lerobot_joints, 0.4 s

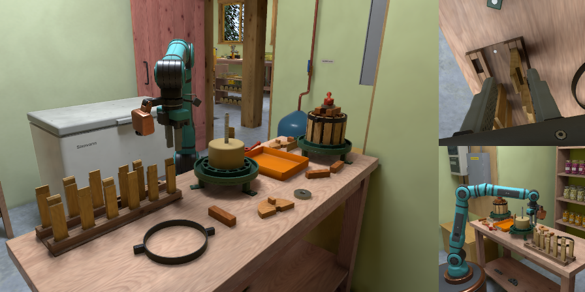R joints -6 8 90 0 82 49, 737 77 186, 0 0 -100, 68 73 0, 34. Base. Camera 1661 273 500, -95 -5 -32, -6 100 0
{"j1.pos": -6.5, "j2.pos": 8.0, "j3.pos": 89.8, "j4.pos": 0.2, "j5.pos": 82.2, "j6.pos": 49.5, "grip.pos": 31, "forward.pos": 0.0, "left.pos": 0.0, "turn_left.pos": 0.0}

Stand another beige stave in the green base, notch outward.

{"j1.pos": -5.2, "j2.pos": 9.5, "j3.pos": 89.3, "j4.pos": 0.0, "j5.pos": 80.8, "j6.pos": 44.7, "grip.pos": 31, "forward.pos": 0.0, "left.pos": 0.0, "turn_left.pos": 0.0}
